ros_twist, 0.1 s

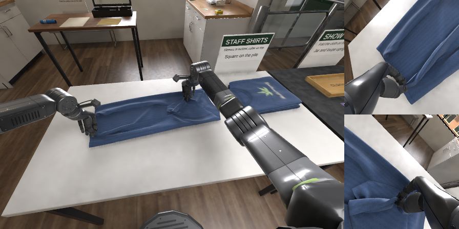R 684 -187 52, -16 -2 -99, 98 14 -16, 0, tips 17 39 125, 22 51 126, 8 50 126, -12 47 122, -28 49 109. L 524 290 36, -39 0 -92, -92 1 39, 0, tips 17 -38 126, 22 -54 126, 9 -53 126, -13 -47 122, -28 -49 109. Base. Head -9 46. Camera 91 -11 588, 66 -11 -74, -15 -99 1

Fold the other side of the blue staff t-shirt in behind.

right_twist: {linear: {x: 0.030, y: 0.007, z: -0.061}, angular: {x: 0.00, y: 0.00, z: 0.00}}
right_gripper: {position: 0.000}
right_thumb: {thumb_x: 0.000, thumb_y: 0.000, thumb_z: 0.000}
right_index: {index_x: 0.000, index_y: 0.000, index_z: 0.000}
right_middle: {middle_x: 0.000, middle_y: 0.000, middle_z: 0.000}
right_ring: {ring_x: 0.000, ring_y: 0.000, ring_z: 0.000}
right_little: {little_x: 0.000, little_y: 0.000, little_z: 0.000}
left_twist: {linear: {x: 0.004, y: 0.006, z: -0.024}, angular: {x: 0.07, y: 0.04, z: 0.08}}
left_gripper: {position: 0.000}
left_thumb: {thumb_x: 0.000, thumb_y: 0.000, thumb_z: 0.000}
left_index: {index_x: 0.000, index_y: 0.000, index_z: 0.000}
left_middle: {middle_x: 0.000, middle_y: 0.000, middle_z: 0.000}
left_ring: {ring_x: 0.000, ring_y: 0.000, ring_z: 0.000}
left_little: {little_x: 0.000, little_y: 0.000, little_z: 0.000}
cmd_vel: {linear: {x: 0.000, y: 0.000}, angular: {z: 0.00}}
head: {pan: 0.00, tilt: 0.00}
